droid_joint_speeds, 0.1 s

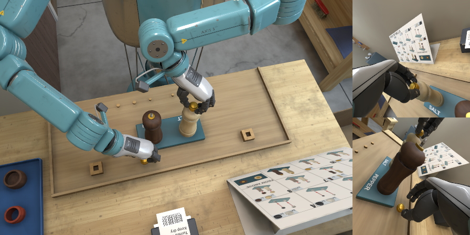R joints 71 46 -83 87 95 -46 -37, 513 -174 71, 0 0 -100, 37 93 0, 31, tips 15 24 125, 23 70 125, 6 70 125. L joints 100 -6 -99 85 75 -112 145, 449 -15 202, 0 0 -100, -54 -84 0, 16, tips 16 -31 124, 24 -61 125, 6 -63 125. Torso joints 342. Base. Camera 735 -155 819, -39 13 -91, 24 97 4

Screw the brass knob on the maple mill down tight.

[0.00, 0.00, 0.00, -0.01, 0.01, 0.00, -0.01, 0.67, 0.000, 0.000, 0.000, 0.000, 0.000, 0.000, 0.000, 0.000, 0.000, 0.12, 0.39, -0.09, 0.77, -0.48, 0.55, -0.93, 0.99, 0.000, 0.000, 0.000, 0.000, 0.000, 0.000, 0.000, 0.000, 0.000, 0.000, 0.000, 0.000, 0.00]
